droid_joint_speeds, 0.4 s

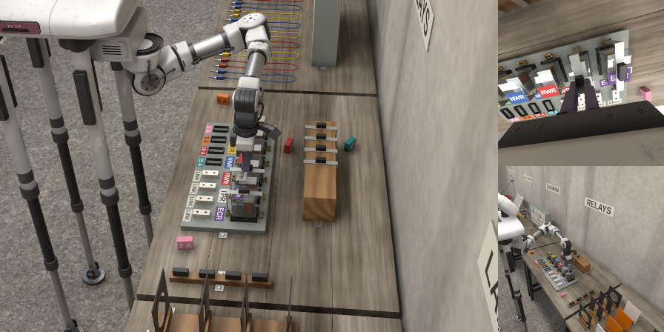R joints -30 103 86 124 77 85 86, 571 -219 143, -1 -1 -100, 0 -100 1, 13. Torso joints 672. Base. Camera 731 -1653 1312, -8 77 -63, 100 10 -1

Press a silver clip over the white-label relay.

[0.00, -0.04, 0.08, 0.03, 0.08, -0.05, -0.02, 1.00, 0.000, 0.000, 0.000, 0.000]
